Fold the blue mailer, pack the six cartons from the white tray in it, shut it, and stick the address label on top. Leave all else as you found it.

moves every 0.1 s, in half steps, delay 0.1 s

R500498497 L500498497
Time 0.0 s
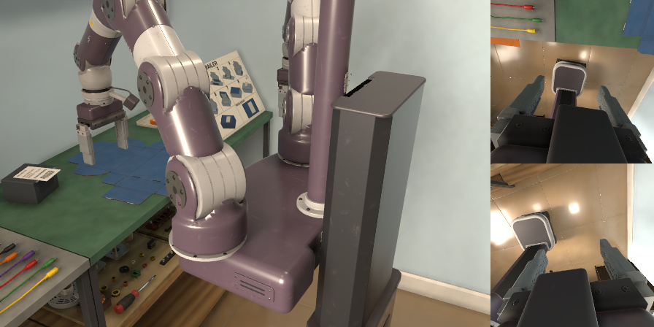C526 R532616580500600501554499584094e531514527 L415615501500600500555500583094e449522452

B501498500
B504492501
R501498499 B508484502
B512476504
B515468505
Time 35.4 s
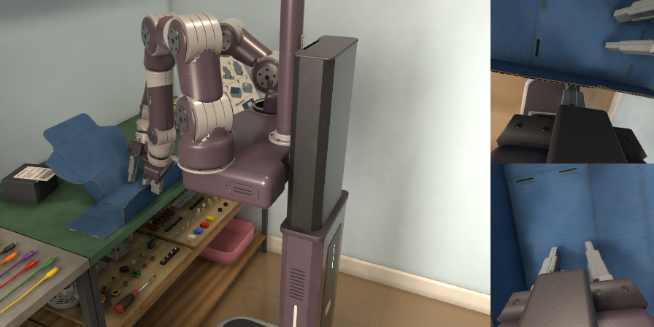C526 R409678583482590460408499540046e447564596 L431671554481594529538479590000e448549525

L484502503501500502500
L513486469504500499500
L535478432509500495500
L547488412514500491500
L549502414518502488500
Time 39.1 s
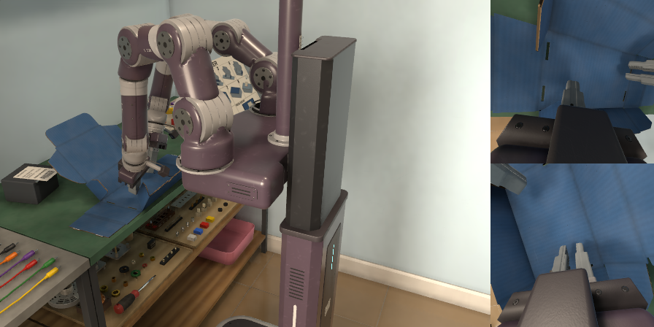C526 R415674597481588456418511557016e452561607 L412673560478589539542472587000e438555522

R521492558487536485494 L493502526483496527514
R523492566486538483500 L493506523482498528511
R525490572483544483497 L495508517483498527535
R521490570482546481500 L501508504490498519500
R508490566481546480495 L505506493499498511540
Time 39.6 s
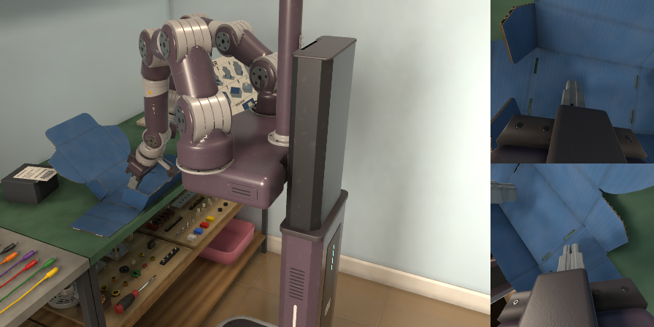C526 R421672614477584451447531579002e460562620 L409674567454585525543497590000e446558535

R487492557479544481500 L506506485502500506540
R468494549479544481500 L504508486504500505531
R451494545476544481500 L502512490
R442494542475544482500 L502514496501500502500
R438496541475542482500 L500516497
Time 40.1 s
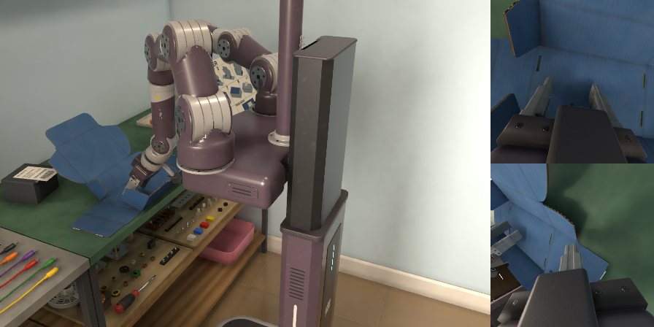C526 R417670629471579446488553584000e464572628 L410677566449582525543499591065e447562536

R445496534479538484500 L500514497
R468496518488524492500 L502510496
L502510496500500500500
hold
hold
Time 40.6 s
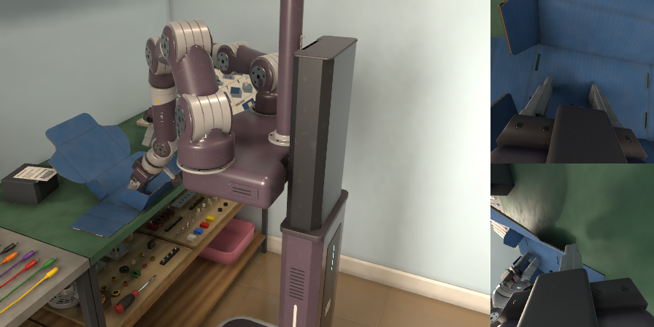C526 R407669637466574442515565574000e463584629 L410678566447581525543500590065e447564537

hold
hold
R498498494
R496498493
hold
hold
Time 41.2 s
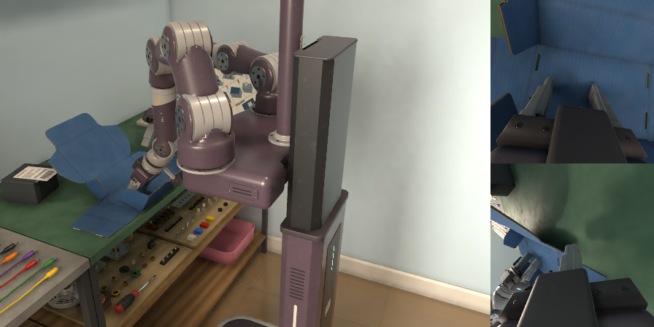C526 R406669636465574443515565575000e463584629 L410678566447581525543501590065e448564537

hold
hold
L502512496
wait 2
R475514469500498500500
R456526446500496500500
R479518445504498499500
R518496462507504499500
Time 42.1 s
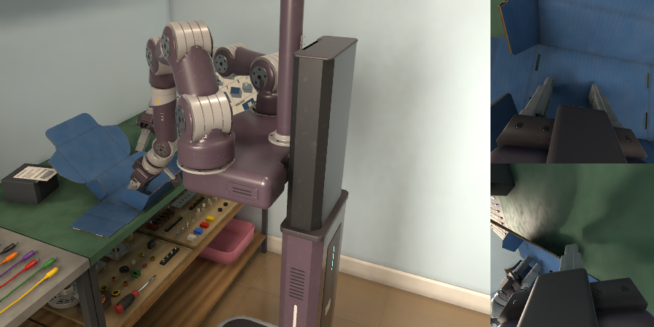C526 R401673629466574442514565575000e460587626 L410678566447581525543501590065e448564537

R547480472512508498500
R558476470513510497500
R548476458513510494500
R533478445512508496500
R511482434509508498500
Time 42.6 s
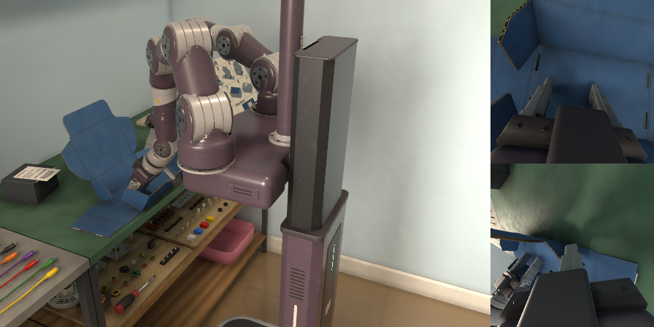C526 R412668620463580453521556580000e460566623 L410678566447581525543501590065e447564537

R494488430506510501500
R478498435504510502500
R468508441503510503500
R460524450504510505500
R461532459504510505500
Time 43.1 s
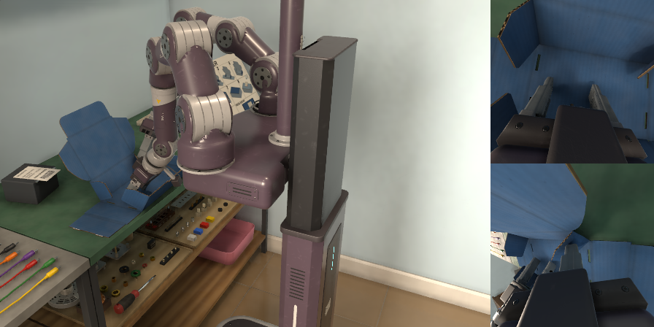C526 R407668604458582461528552580000e457557612 L410678566447581525543501590065e448564537

R474524477
R496508488
R538498480500496500500
R579496464500490500500
R601498456500488500500
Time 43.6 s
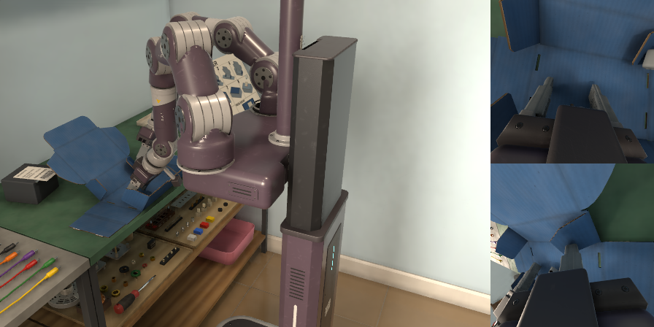C526 R408672598456582463529551581000e454560607 L410678566447581525543501590065e448564537

R603498465500488500500
R592500502498488501500
R582502547498490501500
R572506575499494498500
R566506588499496498500
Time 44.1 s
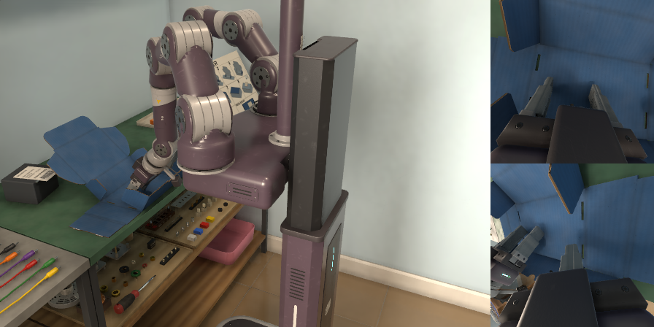C526 R433672599458581460520552583000e464556614 L410678566447581525543500590065e448564537

R570504582
R580504566502496499500
R595504528
R598502490
R566500451
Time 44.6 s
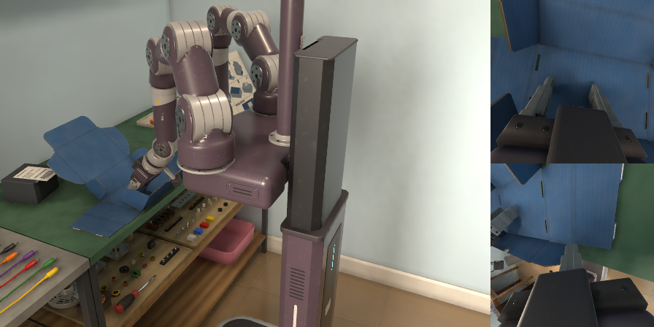C526 R454673614460582459518552584000e480557630 L410678566447581525543501590065e447564537

R523498430
R477494446
R445488477
R430484503
R429480509
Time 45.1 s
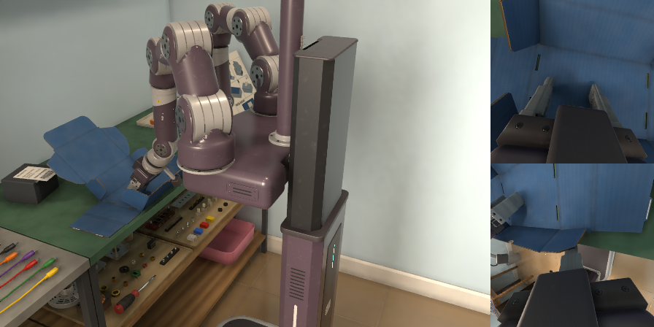C526 R452671603460582459519551584000e479555625 L410678566447581525543501590065e447564537

R431480494
R434480473
R450488451
R467498437
R486512429
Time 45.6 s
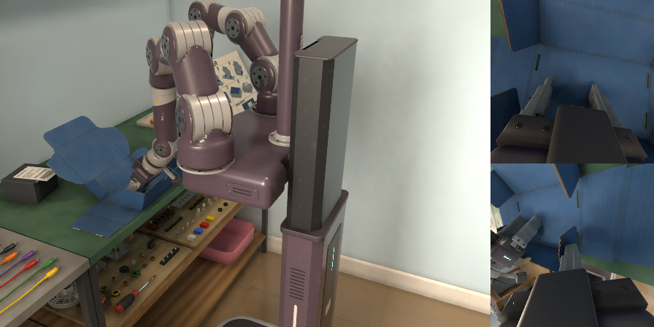C526 R437668597461582459519551584000e468552616 L410678566447581525543501590065e448564537

R500522433
R505518455
R499504483
R472482497501502502500
R450464502505504503500
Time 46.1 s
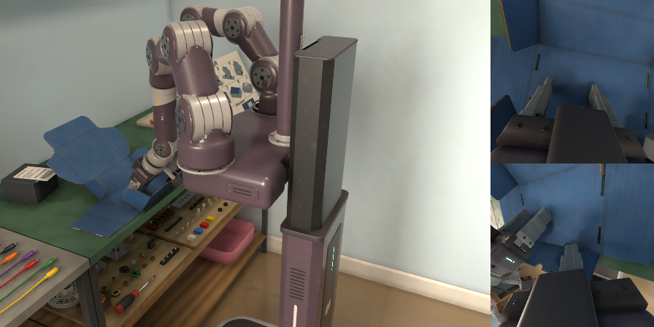C526 R436671586460582459519551584000e462555608 L410678566447581525543501590065e448564537

R450448512509506505500
R463440525513508507500
R477436535515510509500
R489438540515512509500 L503510497
R518458557519512508500 L514500507
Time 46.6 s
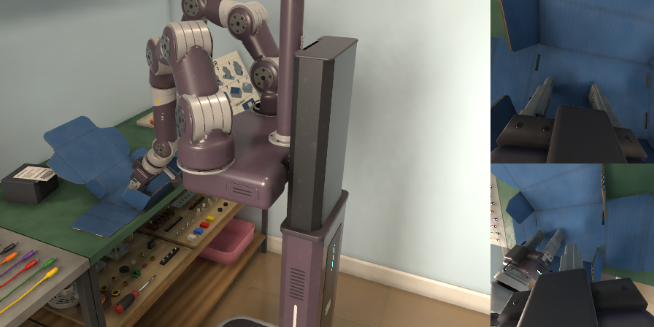C526 R426656592453583471522543587000e465542602 L410678566447581525543501590065e448564537

R551482575525510505500 L528490518499500493500
R571496581527510504500 L554488525493498482500
R577498582528510503500 L579492521489496470500
R582508572526512500500 L588500506489498470500
R586520564523514497500 L583502491491500476500
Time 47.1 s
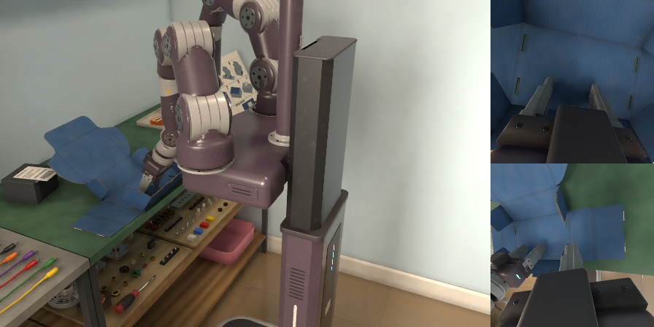C526 R440652612447585494529525592000e479536605 L423677570458589519541500591065e452559541

R590530553519514495500 L573502479494504487500
R592538546516516495500 L564500471498506494500
R595542544515516493500 L562500465500506497500
R591540539513516494500 L554496469500504497472
R557528523509510495500 L513476484500502500500
